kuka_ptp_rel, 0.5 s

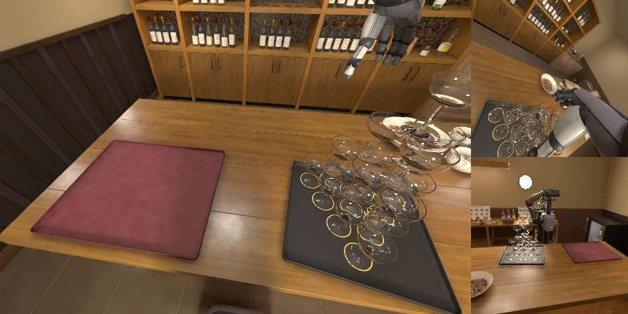R joints 154 26 57 71 -77 -103 72, 496 -177 1377, 0 -2 -100, 69 -73 1, 81, tips 12 -18 99, 18 97 99, 4 98 100, -11 98 98. Torso joints 827. Base. Camera 131 9 1500, 68 9 -72, 13 -99 0

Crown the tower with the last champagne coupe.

PTP_REL {A1 1.08, A2 0.86, A3 3.02, A4 9.37, A5 2.54, A6 2.80, A7 4.20}
